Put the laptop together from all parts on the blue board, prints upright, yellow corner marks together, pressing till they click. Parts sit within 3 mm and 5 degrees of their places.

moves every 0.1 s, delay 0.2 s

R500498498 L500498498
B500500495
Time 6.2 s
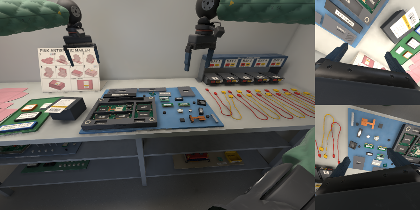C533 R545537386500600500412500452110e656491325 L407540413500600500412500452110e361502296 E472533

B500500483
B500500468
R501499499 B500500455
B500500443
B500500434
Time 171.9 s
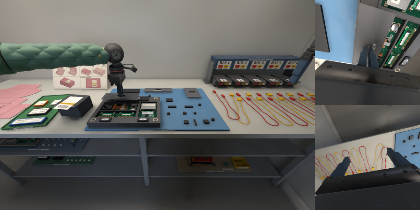C533 R628536347500600500400500499110e688503237 L450578396498600498501498400007e348518326 E500533

L499508488
L499508496499500500500
L499506499
hold
L499500499
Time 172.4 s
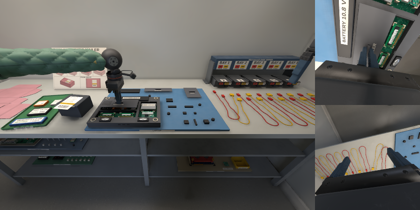C533 R628536347500600500400500499110e688502238 L450582386498600496500496400007e344519322 E500533

hold
hold
hold
L500501499
L500503500
L499503500
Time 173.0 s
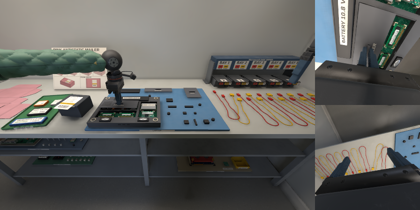C533 R628536347500600500400500499110e688502238 L450583386498600496500496400007e344520322 E500533

L499502499
L500500499
L501499499
L501500499500500499500
L500501499500500498500
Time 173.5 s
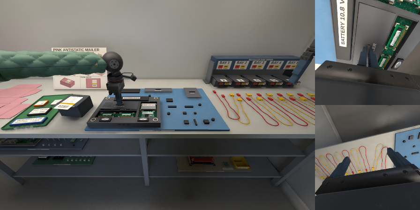C533 R628536347500600500400500499110e688502238 L451585387498600496500496400007e344520322 E500533

L499500500
L499500501500500499500
L499501500502500500500
L499501499503500500500
L498500498502500500500
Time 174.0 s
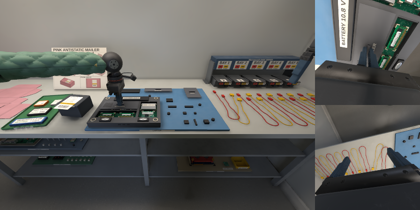C533 R628536347500600500400500499110e688502238 L451585387500600497501497400007e344521322 E500533

L498501498
L499504499
L499507499
L499511499
L499514499
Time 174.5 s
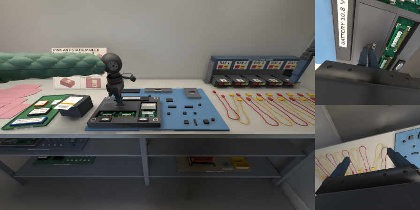C533 R628536347500600500400500499110e688502238 L451586387500600500501500400007e343522322 E500533

L499516499
L499517499
hold
L499516499e501504503
L499510499e501501502
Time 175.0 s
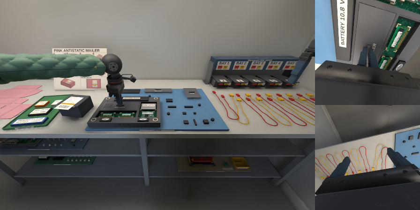C533 R628537348500600500400500499110e688502239 L450586388500600501501501400007e343522323 E500533

L499503499
L499501499
hold
hold
hold
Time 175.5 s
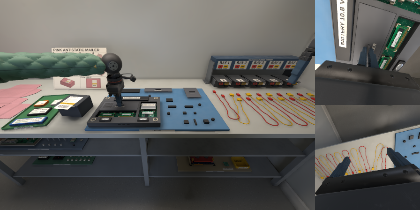C533 R628536348500600500400500499110e688502238 L451586387500600500501500400007e343521322 E500533

L499500499
L499499499501500500510
L499498499
hold
hold
L499497499
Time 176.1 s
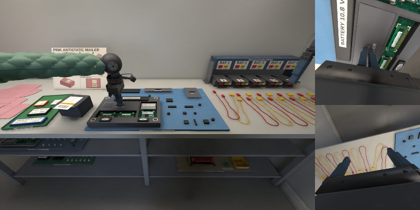C533 R628536347500600500400500499110e688502238 L451586387500600500501500400016e343521321 E500533

L499492499
L500486500
L505484506
L513486514
L525490527e531493528
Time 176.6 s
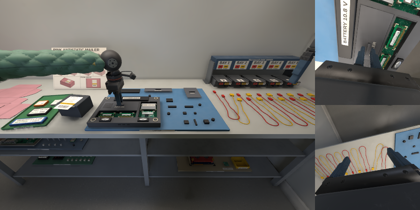C533 R628536347500600500400500499110e688503238 L451582387500600501501501400017e343520321 E500533

L536493539e542494537
L541495544e549496540
L541497545e551497538
L540498544500500499500
L540498544
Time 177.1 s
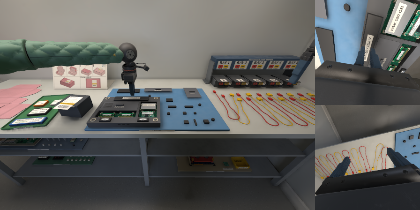C533 R628536347500600499400500499110e688502237 L468578406500600500501500400017e359516335 E500533

L540500545
L541501545
L540502544e561507528
L538502542
L529504532
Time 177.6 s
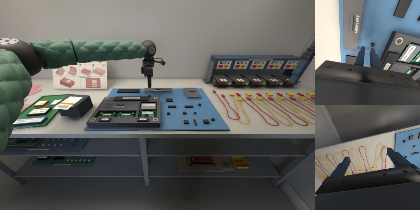C533 R628536347500600500400500499110e687502237 L490578431500600499500499400017e387517352 E500533

L518507520
L506506508
L500505502
L498503499
L499502499
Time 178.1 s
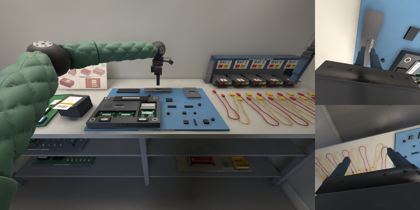C533 R628536347500600500400500499110e687502237 L501582444500600500501500400017e405520359 E500533

L500501499
hold
hold
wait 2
L498505499
L498512499
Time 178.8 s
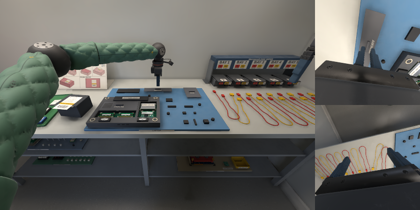C533 R628536347500600500400500499110e687502237 L501583444500600500501500400017e405521360 E500533

L498515499
L499512500
L499509499
L499505498
hold
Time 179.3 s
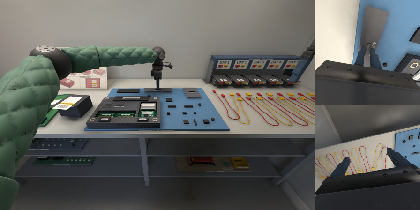C533 R628536347500600500400500499110e687502237 L501589444500600500501500400017e405524360 E500533

L499500499
L499499500500500500483
L499499499
hold
hold
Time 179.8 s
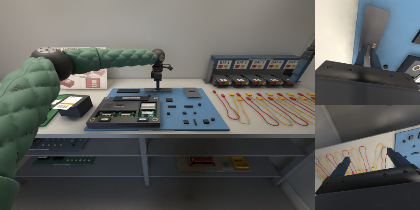C533 R628536347500600500400500499110e687502237 L501591444500600500501500400017e405525360 E500533

L499499499
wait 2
L499495499
L499488499
L499477499
L498471497
L494475491
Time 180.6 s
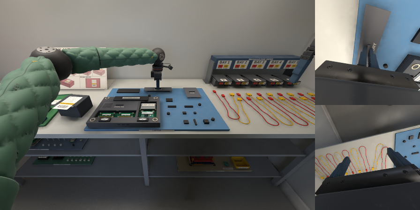C533 R628536347500600500400500499110e687502237 L501589444500600500501500400007e405524360 E500533

L488482483e490491495
L477489468e473491490
L468491454499500500500
L462494448
L463497448498500501500
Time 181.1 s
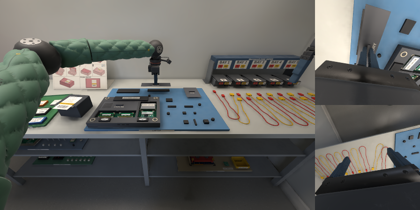C533 R628536347500600500400500499110e687502237 L496579436500600500500500400007e396517356 E500533

L464498447e459498478
L464499447498500501500e459499476
L464498448498500500500e459502474
L463499447498500500500e459503472
L462500447e461504471
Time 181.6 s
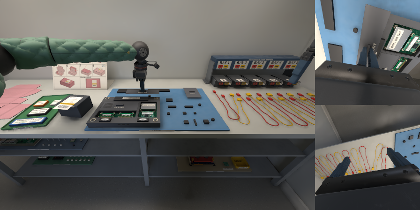C533 R628536347500600500400500499110e688503237 L477577408499600499500499400007e370515342 E500533

L464500448498500501500e464505471
L464501447e463507468
L465503450498500500500e465509467
L474505462498500500500
L483507476
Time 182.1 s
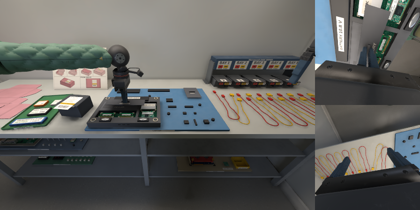C533 R628536347500600500400500499110e688503238 L458578380498600497500497400007e346516323 E500533

L492508489
L497508496
L499505499
L499502500
hold
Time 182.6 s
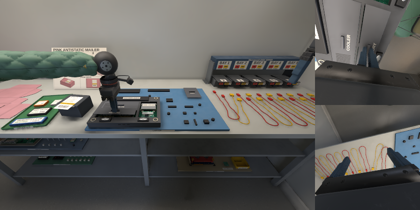C533 R629536347500600500400500499110e688502238 L450582368498600495500495400007e338520315 E500533

L499499499
hold
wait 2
L499499499
L499501499
L500504499
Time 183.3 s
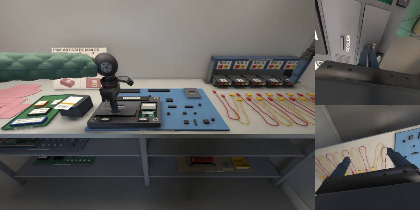C533 R628536347500600500400500499110e688502238 L450583369498600495500495400007e338520315 E500533

L500504499
L499503499
L500501499
L501500499
L501500499499499499500
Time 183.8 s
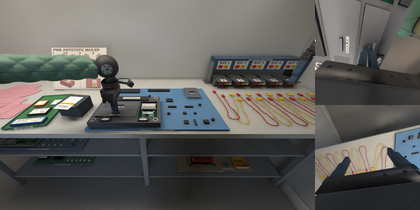C533 R628536347500600500400500499110e688502238 L450585369498600495501495400007e338521316 E500533

L500501499
L499501499500500498500
L499501500
L499501501501500500500
L500501500503500500500
